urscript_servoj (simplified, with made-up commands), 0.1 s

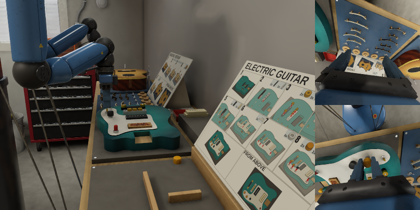R joints -42 -10 117 0 -106 50, 294 -25 969, 0 0 -100, 14 99 0, 24. L joints 21 -21 140 8 -98 -18, 352 286 1065, 37 0 -93, 0 100 0, 94. Torso joints 839. Base. Camera 151 -1037 1260, 32 90 -28, 94 -33 1
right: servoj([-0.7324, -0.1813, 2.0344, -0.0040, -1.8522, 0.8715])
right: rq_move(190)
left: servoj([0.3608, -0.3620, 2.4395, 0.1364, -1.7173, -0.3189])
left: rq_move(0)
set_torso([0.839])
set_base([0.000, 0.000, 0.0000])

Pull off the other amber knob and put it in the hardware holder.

right: servoj([-0.6489, -0.1969, 2.0859, -0.0040, -1.8895, 0.7885])
right: rq_move(214)
left: servoj([0.3585, -0.3623, 2.4402, 0.1353, -1.7174, -0.3171])
